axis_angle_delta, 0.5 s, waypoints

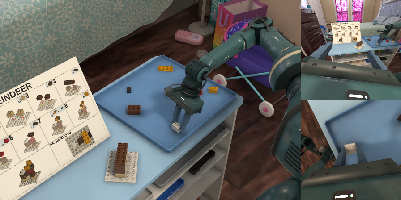R 380 -310 40, 23 20 -95, 63 -78 -1, 30. L 361 292 266, 63 -78 -7, -77 -59 -24, 110. Base. Camera 482 741 1039, 0 -76 -65, -100 -1 2

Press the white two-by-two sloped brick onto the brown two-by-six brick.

right position: 1.2 1.1 4.6; rotation: 0.00 0.03 -1.00 17.1; gripper: 0.1
base: 0.0 0.0 0.0
